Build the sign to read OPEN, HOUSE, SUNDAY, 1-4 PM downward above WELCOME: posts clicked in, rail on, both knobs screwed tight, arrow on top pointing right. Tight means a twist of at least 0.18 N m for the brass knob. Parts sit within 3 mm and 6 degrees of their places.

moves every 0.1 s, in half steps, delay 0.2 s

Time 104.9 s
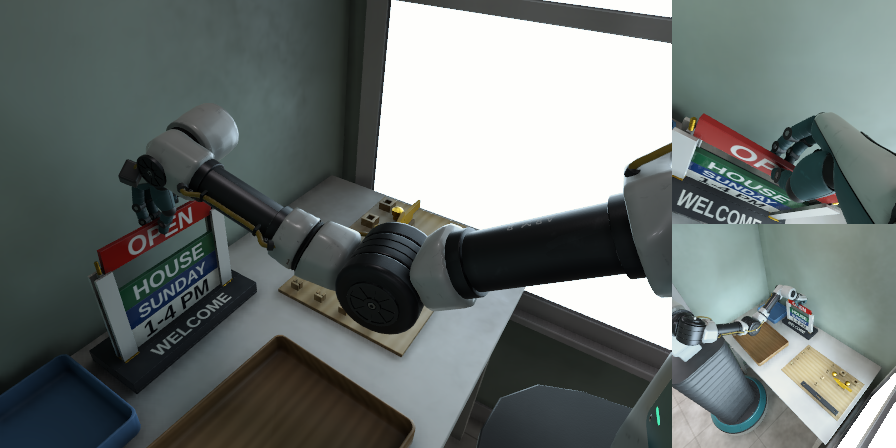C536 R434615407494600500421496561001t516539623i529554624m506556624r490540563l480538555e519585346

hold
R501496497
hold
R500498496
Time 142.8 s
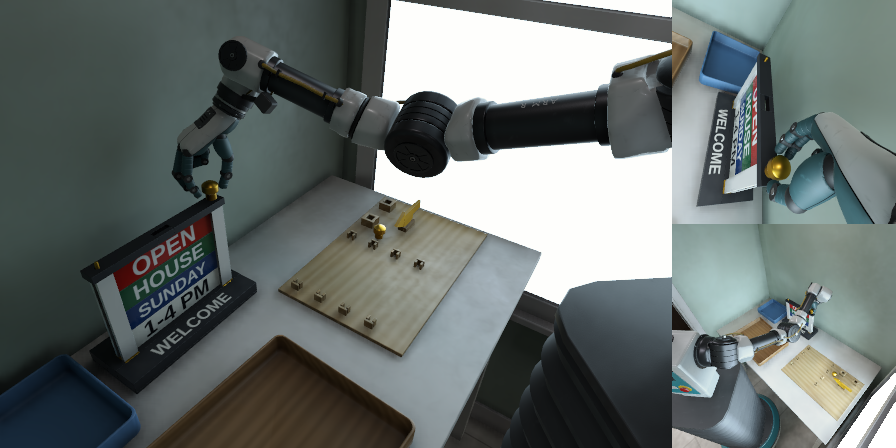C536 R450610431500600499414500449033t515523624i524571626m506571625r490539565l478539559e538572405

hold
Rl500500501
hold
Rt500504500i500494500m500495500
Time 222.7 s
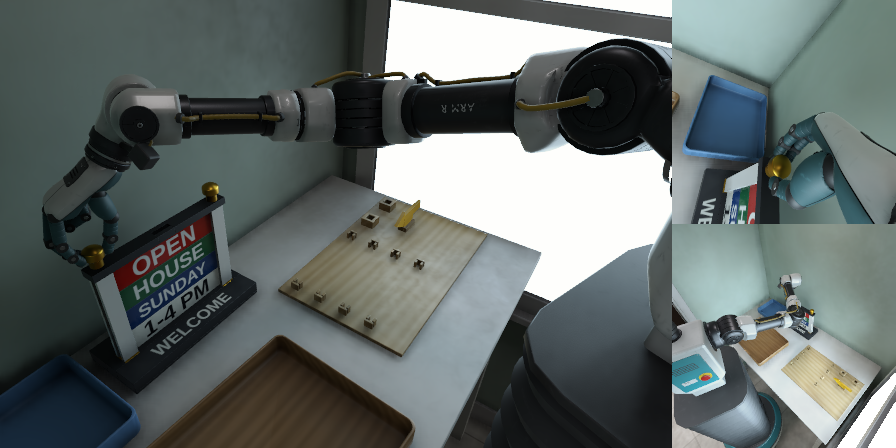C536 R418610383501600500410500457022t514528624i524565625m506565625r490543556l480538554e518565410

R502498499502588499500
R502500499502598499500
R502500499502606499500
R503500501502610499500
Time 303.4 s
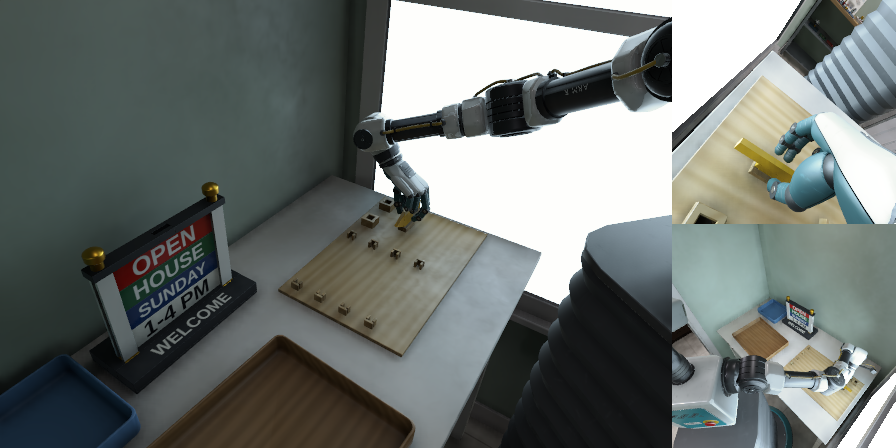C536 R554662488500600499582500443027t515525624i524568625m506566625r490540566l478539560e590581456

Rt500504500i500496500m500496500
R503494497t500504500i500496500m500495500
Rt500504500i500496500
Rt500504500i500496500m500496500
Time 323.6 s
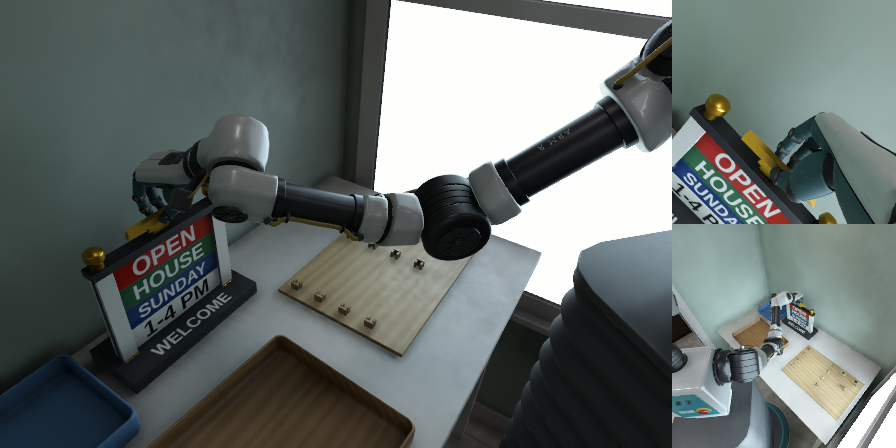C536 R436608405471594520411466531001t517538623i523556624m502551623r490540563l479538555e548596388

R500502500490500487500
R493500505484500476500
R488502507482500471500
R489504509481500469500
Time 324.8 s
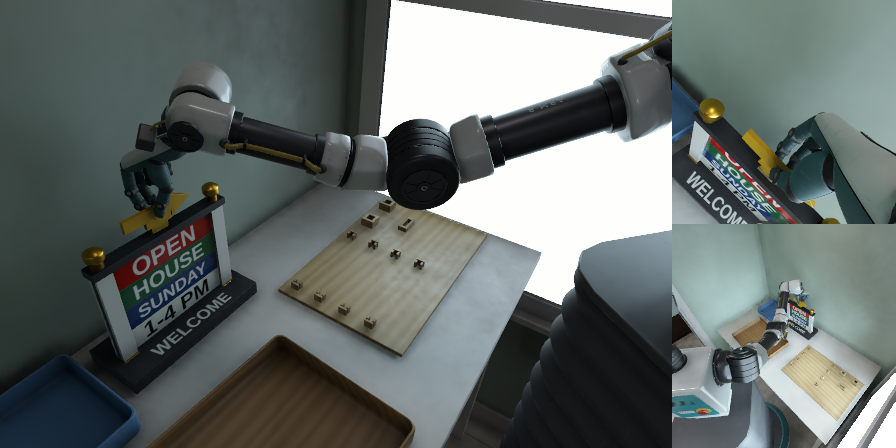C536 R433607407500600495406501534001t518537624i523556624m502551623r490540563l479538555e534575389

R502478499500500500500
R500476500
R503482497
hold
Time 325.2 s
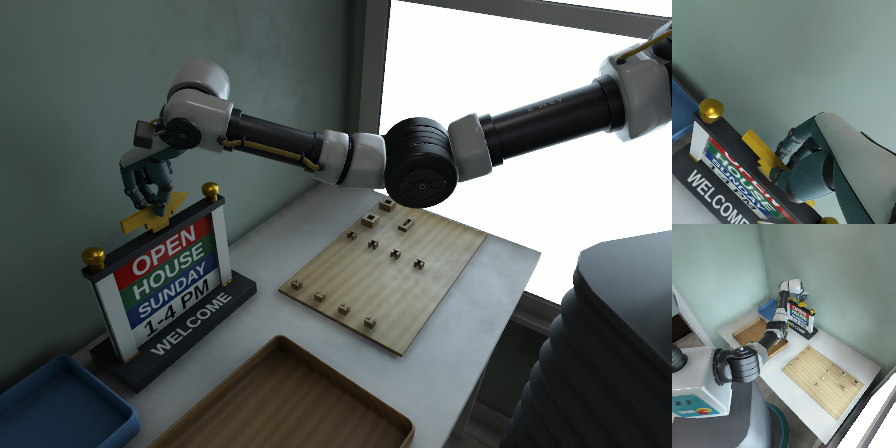C536 R433606408500600495406501534001t518537624i523556624m502551623r490540563l479538555e534575390

hold
hold
hold
R505496496509498507500
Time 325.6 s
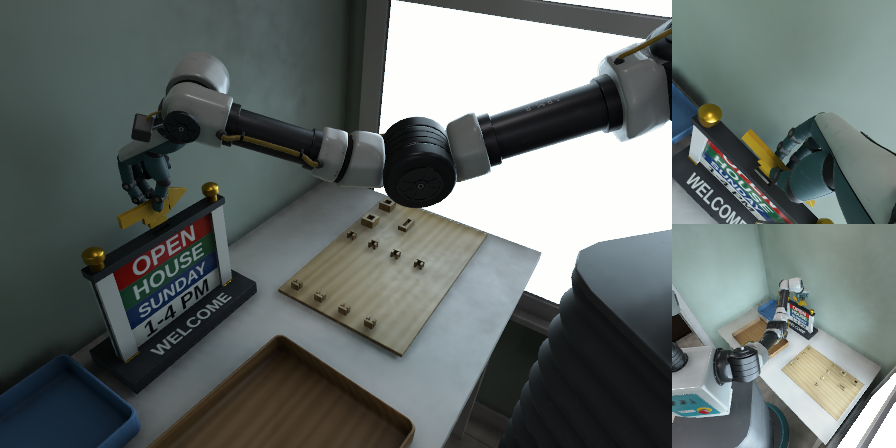C536 R433604407500600495406501534001t518537624i523556624m502551623r490540563l479538555e534575390

R510498494519496514500
R515502489525498518500
R516502487526502522500
R515504485526502522500
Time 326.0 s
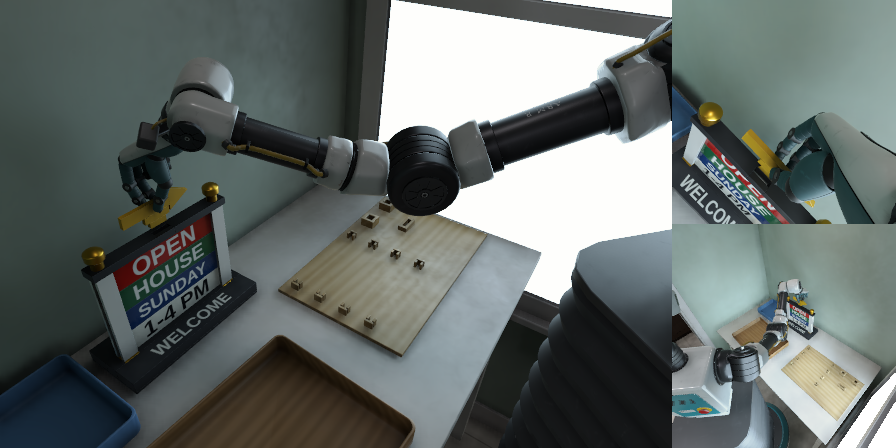C536 R433605407495600502406495533001t518537624i523556624m502551623r490540563l479538555e536579389

R514506488526502522500
R510506492517502515500
R505506496
R502506499
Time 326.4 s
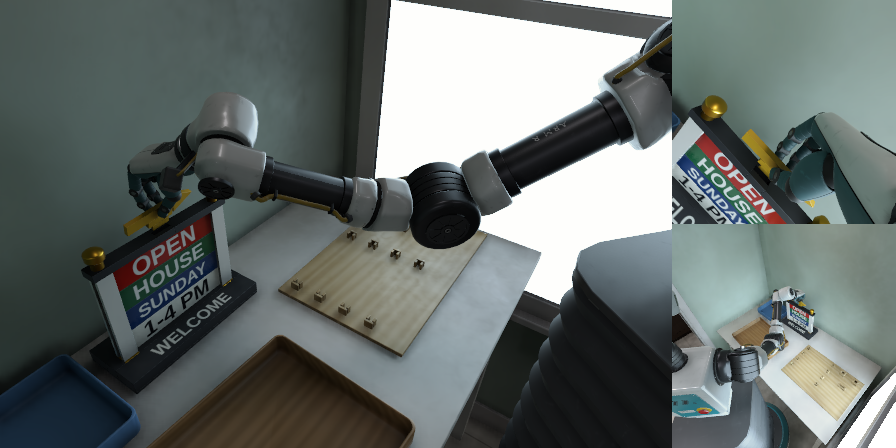C536 R436606405478595523409472530001t518537624i523556624m502551623r490540563l479538555e545593385

R504506498
R503502497498500501500
R502504495494498502500
R504504498490494506500
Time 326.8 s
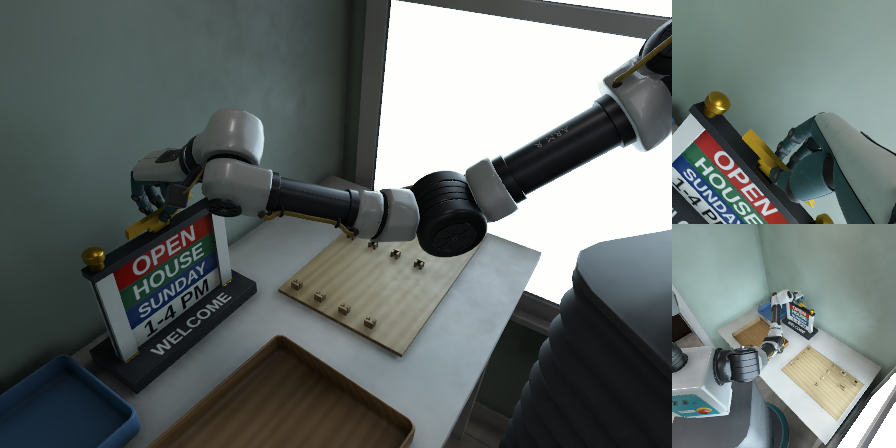C536 R436608405477594524409471530001t518537624i523556624m502551623r490540563l479538555e545593385

R506506504486492508500
R506504504490496506500
R504504500494498500500
R499502503491500489500
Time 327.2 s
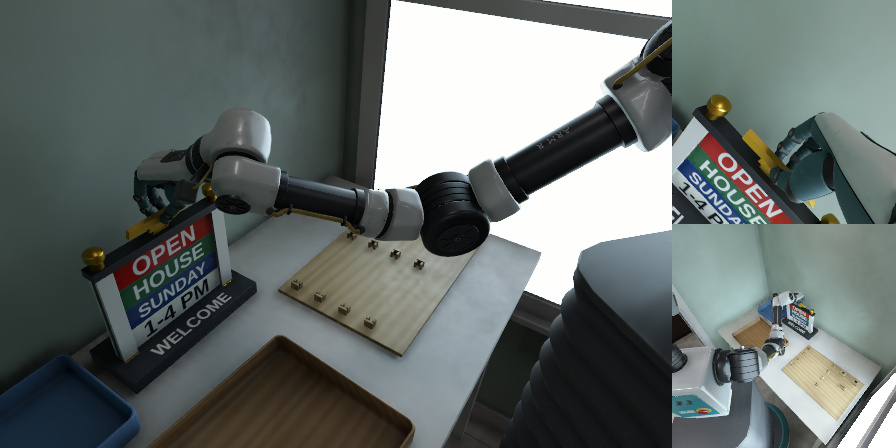C536 R436608405472595517410469529001t518537624i523556624m502551623r490540563l479538555e548595388

R493502505484500476500
R489504509481500469500
R489506509481500469500
R489510509481500469500
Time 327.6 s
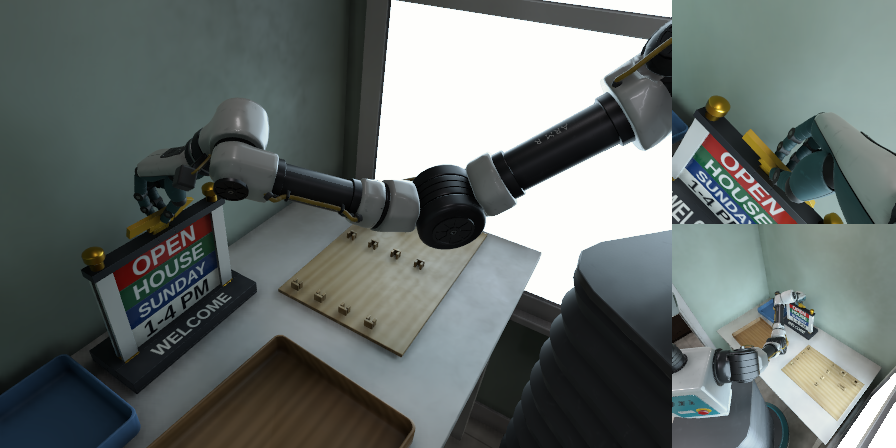C536 R435608406481598508407480531001t518537624i523556624m502551623r490540563l479538555e542588390

R489512509482500471500
R496514506488500481500
hold
hold
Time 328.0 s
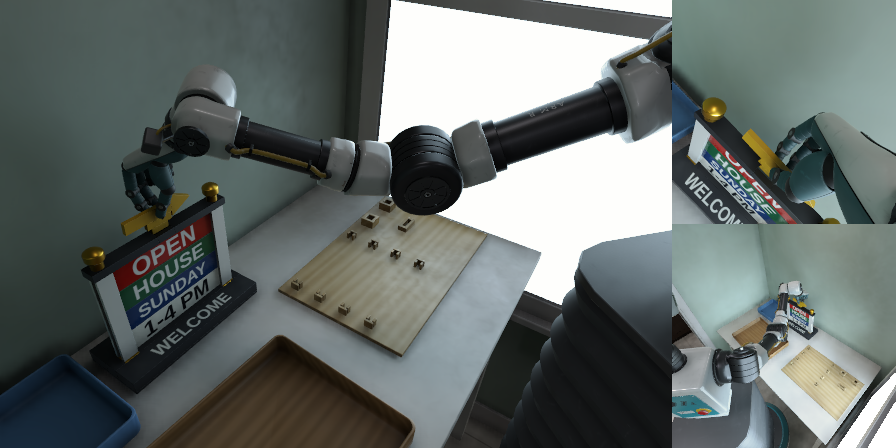C536 R433607407500600494405502533001t518537624i523556624m502550623r490540563l479538555e533574390

R504494498
R502478499500500500500
R499476498
hold
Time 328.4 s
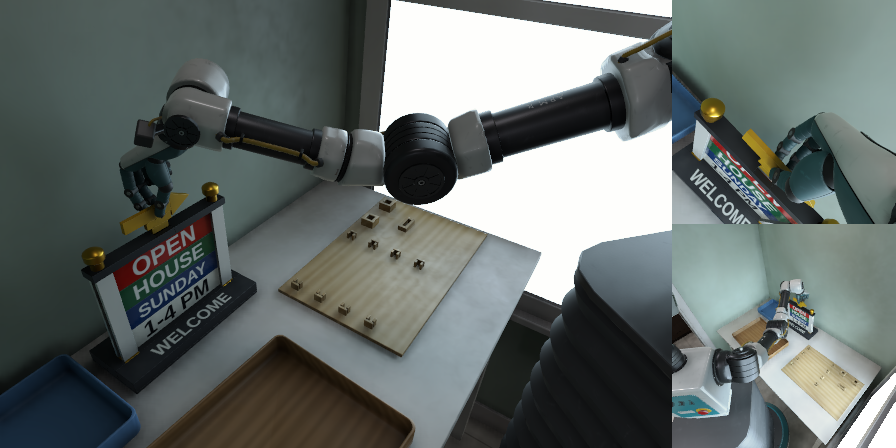C536 R433607407502600494406504533001t518537624i523556624m502551623r490540563l479538555e533574390

hold
R506492498
R506494498501500502500
R507496497507498506500
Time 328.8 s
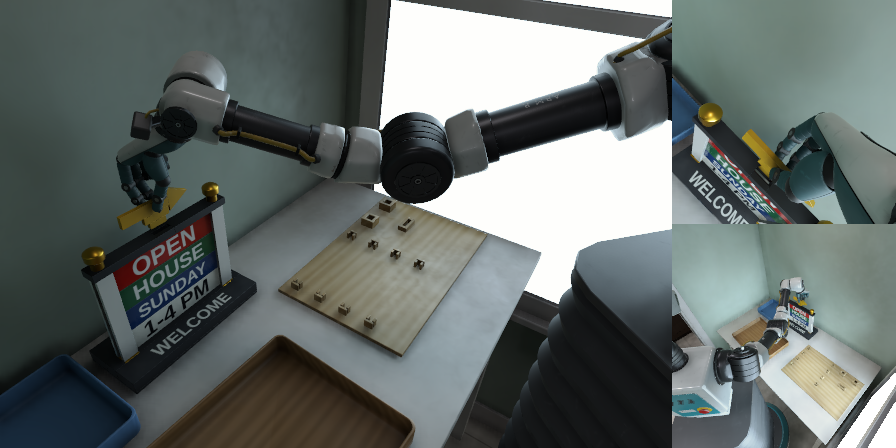C536 R433605408501600494406503533001t518537624i523556624m502551623r490540563l479538555e533573390

R510500494513498510500
R513502490518498517500
R514502488523500523500
R516502487525502524500
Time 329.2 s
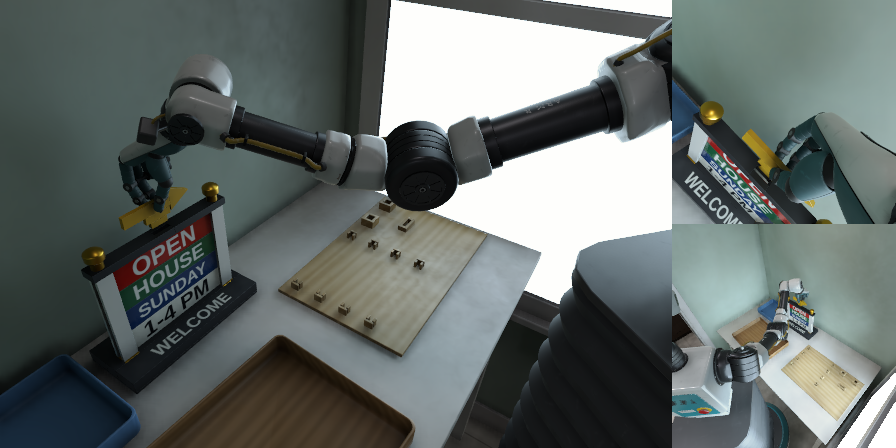C536 R434605407496600500405496532001t518537624i523556624m502551623r490540563l479538555e537581389

R515504485525502524500
R514504488524502522500
R511504489521502519500
R508502492513502512500
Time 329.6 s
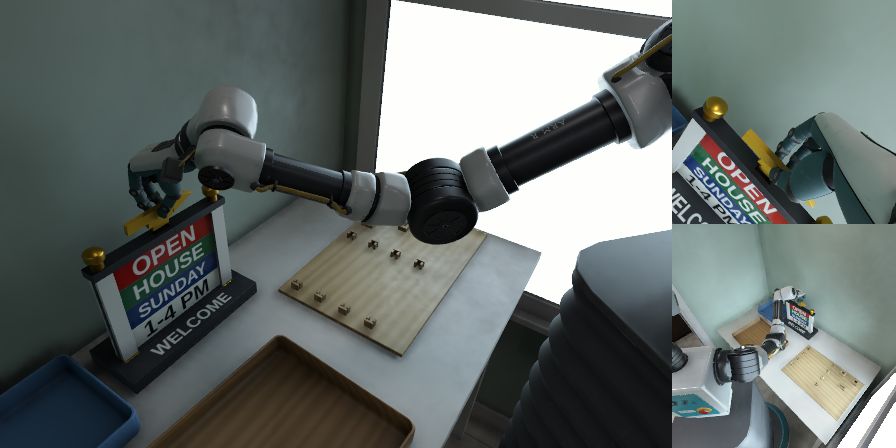C536 R436606405480597516408476530001t518537624i523556624m502551623r490540563l479538555e544591387

hold
hold
hold
R502500499
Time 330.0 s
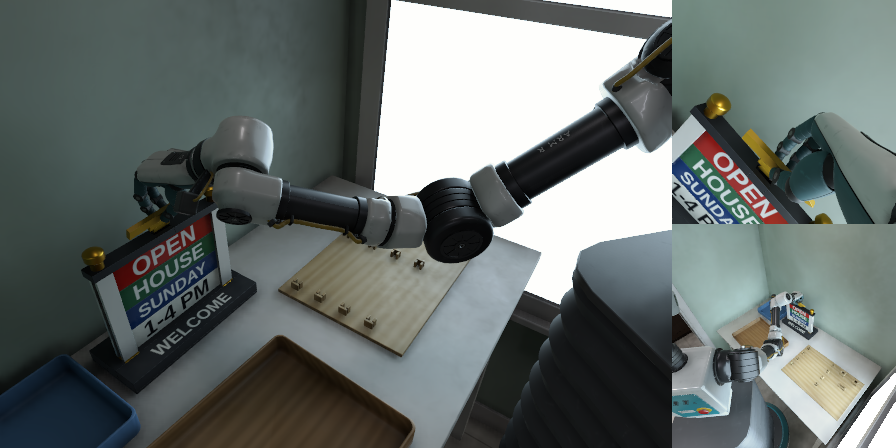C536 R436607404472592526411465528001t518537624i523556624m502551623r490540563l479538555e548596385

R502504499
R503502497499500503500
R503500497497498503500
R504500500490494506500
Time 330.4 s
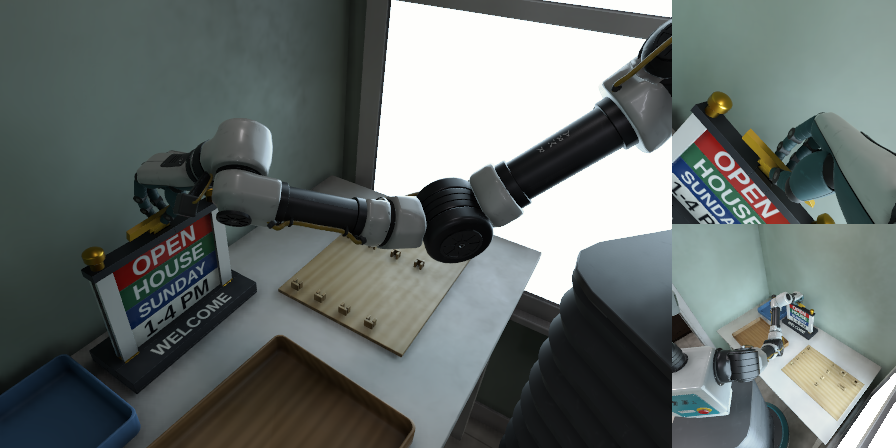C536 R436608405472592526411465528001t518537624i523556624m502551623r490540563l479538555e548596385

R506500504486492508500
R505500502490494506500
R504498500
hold
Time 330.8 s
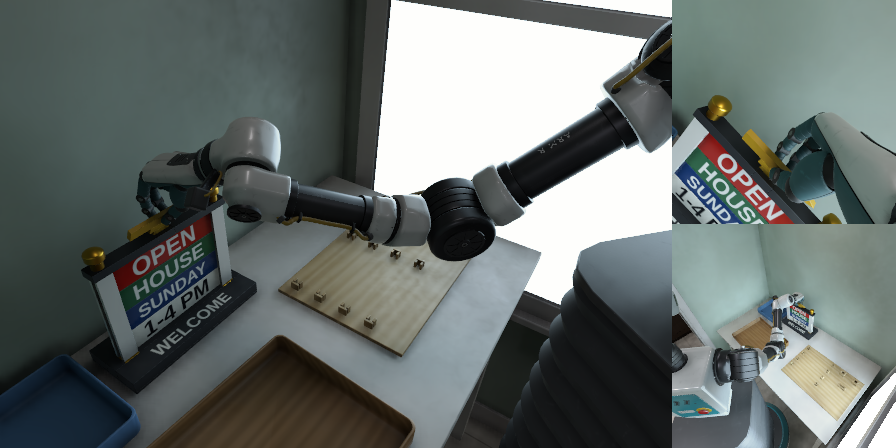C536 R437608405467593518411463527001t518537624i523556624m502551623r490540563l479538555e550598389

hold
R503496497499500498500
R502496499496500495500
R499496503490500487500
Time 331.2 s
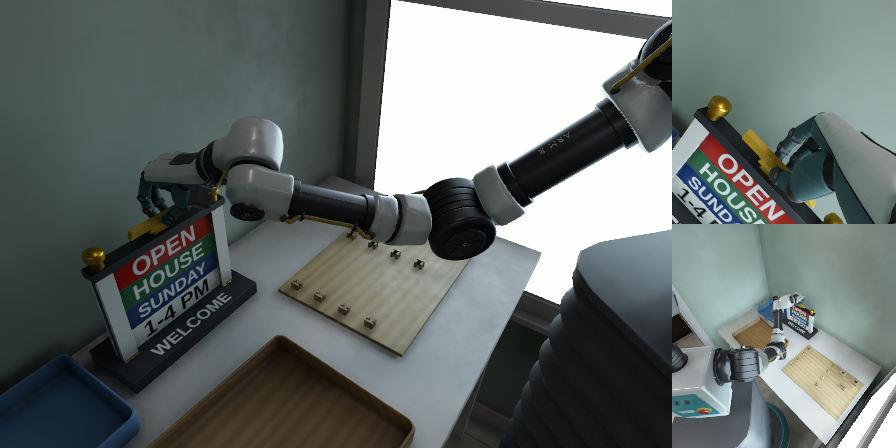C536 R437608405466593517411463527001t518537624i523556624m502551623r490540563l479538555e551598390

R495496504487500479500
R493496505486500476500
R493496505483500475500
R492498506483500475500
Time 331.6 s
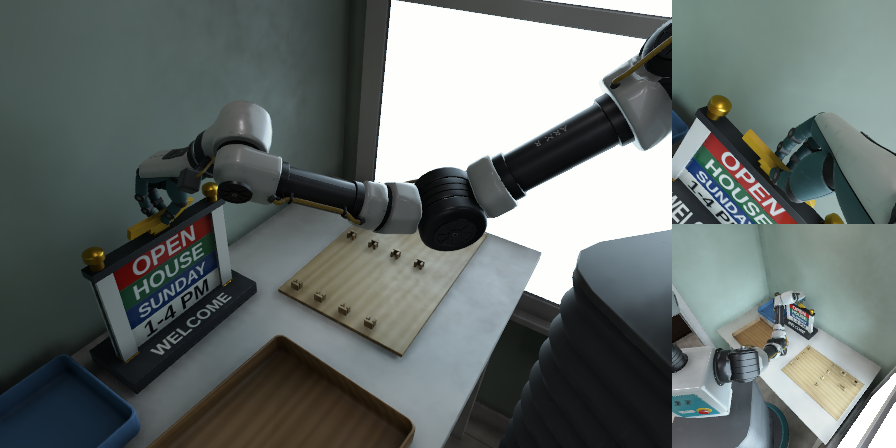C536 R436608405479597509407477530001t518537624i523556624m502551623r490540563l479538555e545592390

R492500508484500476500
R492500508484500476500
R492500508485500478500
R495500504490500487500
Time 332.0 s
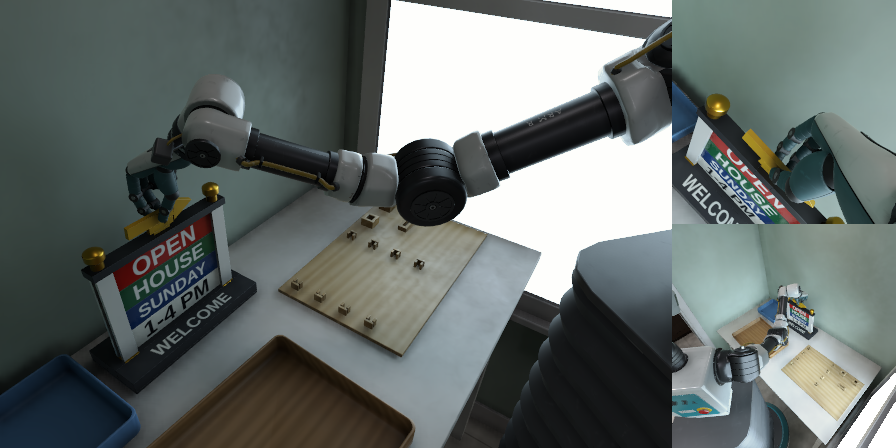C536 R434609407495600498405496531001t518537624i523556624m502551623r490540563l479538555e539583390

R500500500
R502498499500500500500
hold
hold
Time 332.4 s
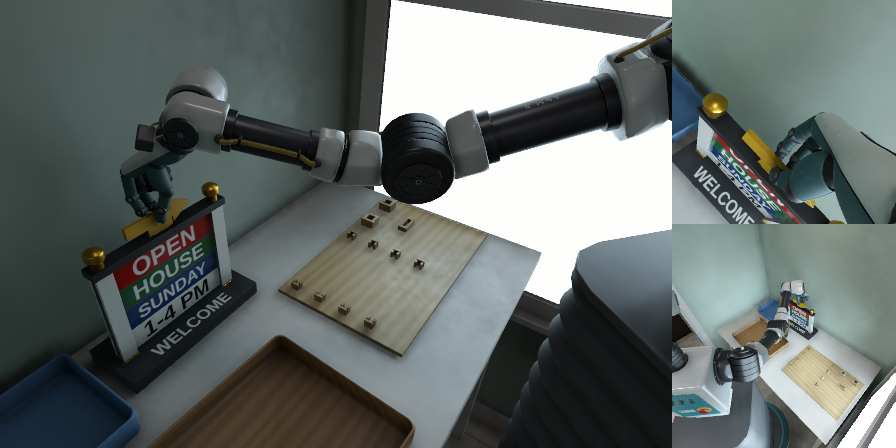C536 R433610407504600492405506531001t518537624i523556624m502551623r490540563l479538555e533574390

R504498498t500522490i499490496m503491495
R504500498t500508498i500496499m501497499
Rt500499500i500501500m499501500
R504498498t500497500i499503500m499503500
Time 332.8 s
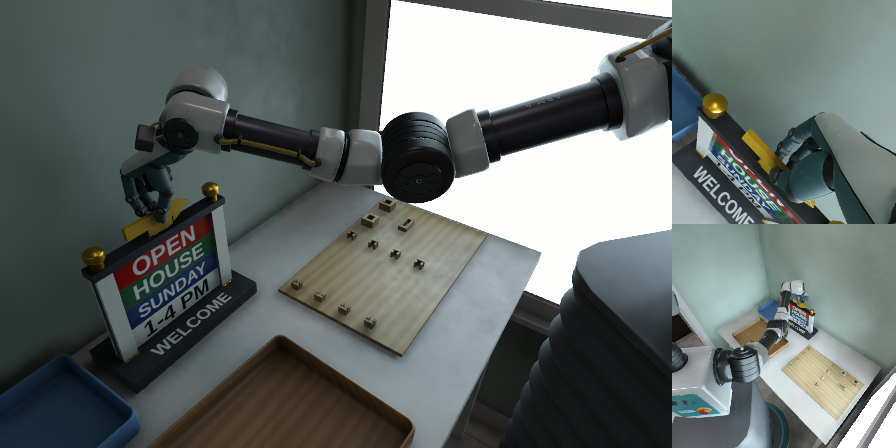C536 R433610407503600492405506531002t518537624i523556624m503551623r490540563l479538555e533573390

R504486498t499496499i500505500m498505500
R501470497t498487500i500514501m499516502r500500502l500500501
R502452499t497489500i501512501m501515502l500501503
R508440499i501507501m504512502
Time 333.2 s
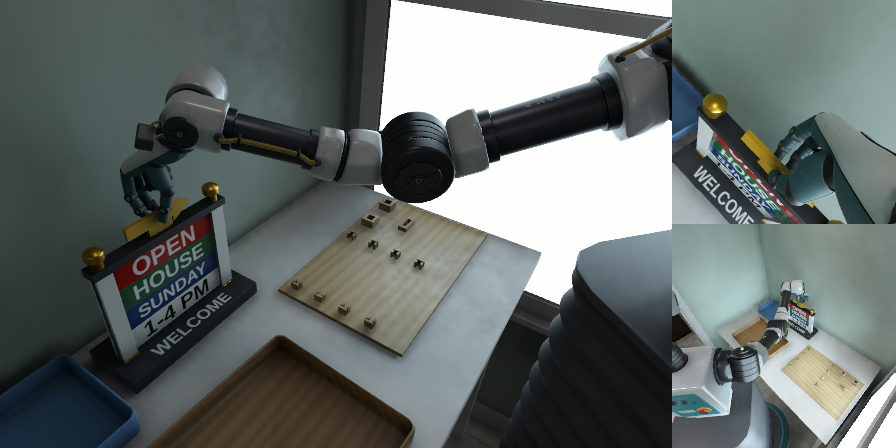C536 R433608407504600492405506531014t518531624i523563625m500557623r490540563l479538555e533573390

R530432505t498498500r500500502l500500502
R553432513m503502500l500500502
R570444519m502501500
R575454519
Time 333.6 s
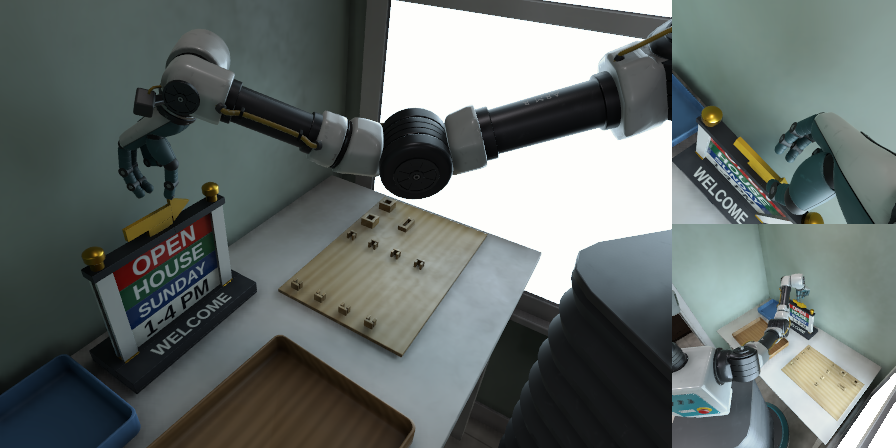C536 R438595409503600492405505531031t515523624i524570625m504569625r490540565l479538558e534575394

R564466515m501500500
R549474510
R529486503
hold
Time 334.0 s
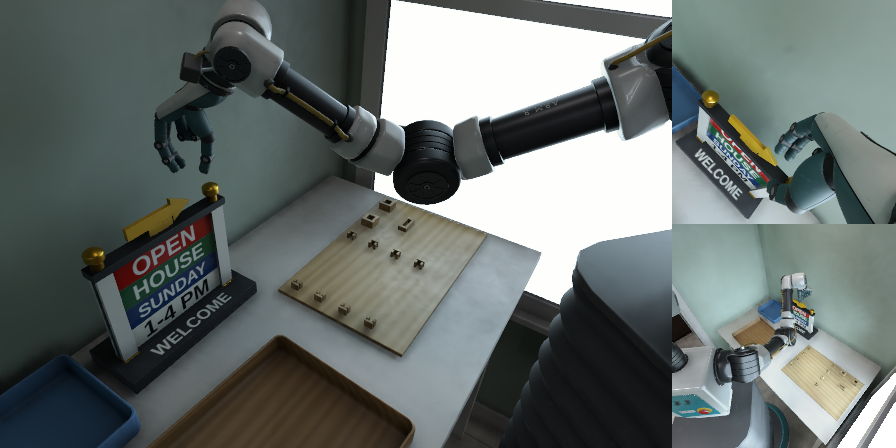C536 R451588412503600492405505531031t515523624i524570625m506570625r490540566l479539559e540582402

hold
R502496499
hold
hold
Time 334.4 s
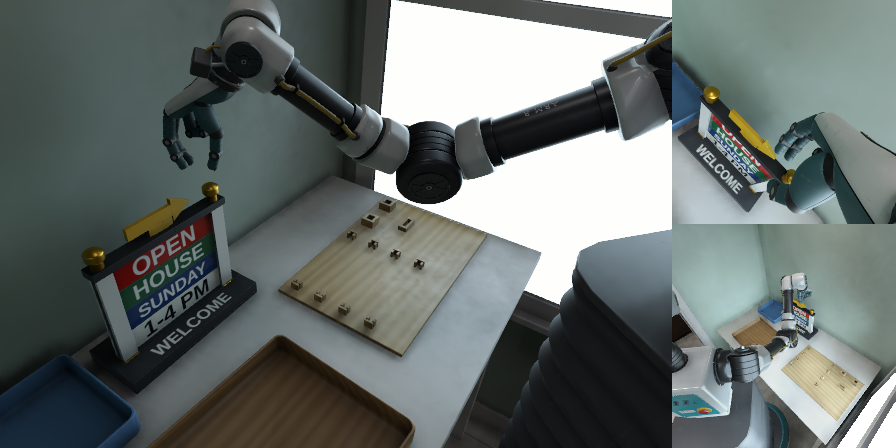C536 R452588412503600492405506531031t515523624i524570625m506570625r490540566l479539559e541582403

R504496500
R504496500
hold
hold
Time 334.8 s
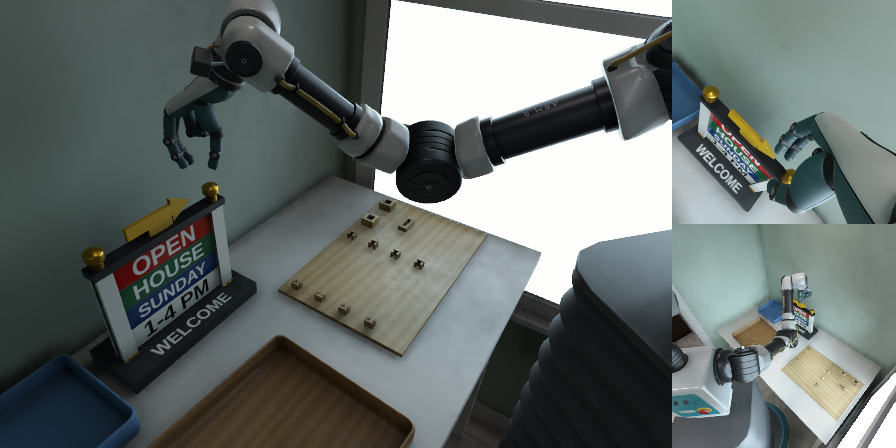C536 R452588413503600492405506531031t515523624i524570625m506570625r490540566l479539559e541582403

hold
hold
hold
hold
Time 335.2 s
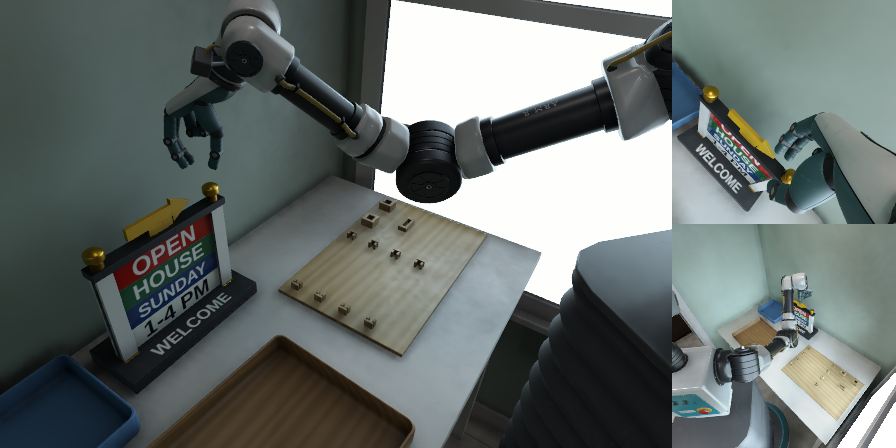C536 R452588413503600492405506531031t515523624i524570625m506570625r490540566l479539559e541582403

hold
hold
hold
hold
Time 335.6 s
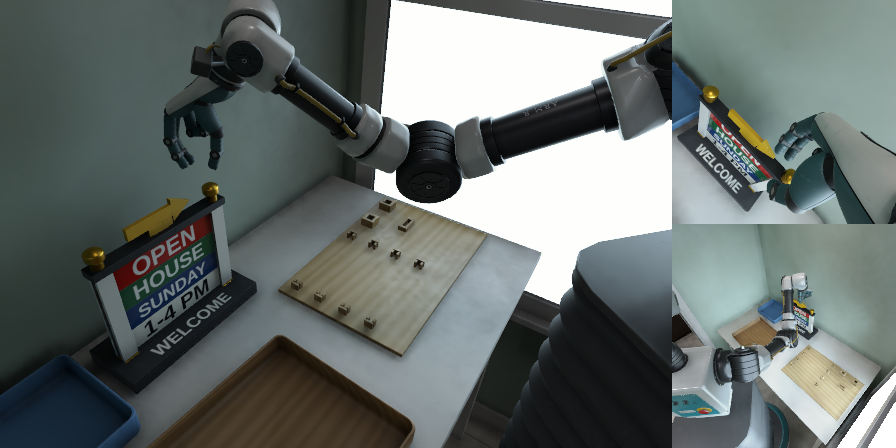C536 R452588413503600492405506531031t515523624i524570625m506570625r490540566l479539559e541582403

done
